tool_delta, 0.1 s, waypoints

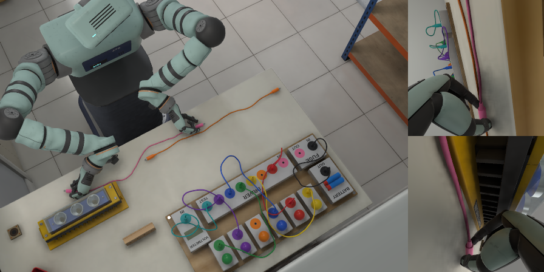R -450 1330 371, -75 66 -2, -2 -6 -100, 10, tips 11 23 105, 13 55 106, 5 37 63. L -44 1330 604, 77 62 13, -21 6 97, 10, tips 12 -24 104, 13 -56 105, 5 -37 63. Base. Camera 2180, -1 92 39, 100 1 0

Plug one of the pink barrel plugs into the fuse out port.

R501500501500500500501t501499500i500500500m500500500 L500500500500500500501t501500500i500500500m500500501 B500500500
